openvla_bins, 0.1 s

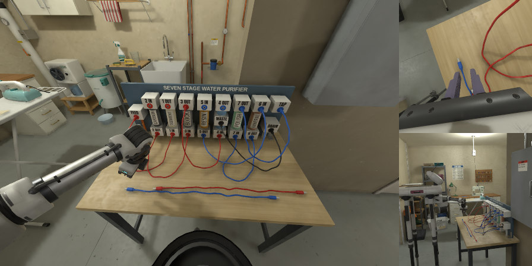R -275 158 544, -41 63 66, 21 -63 74, 23. Base. Camera 595, 0 -76 -65

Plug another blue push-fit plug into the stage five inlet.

124 136 131 128 122 123 54 128 128 128
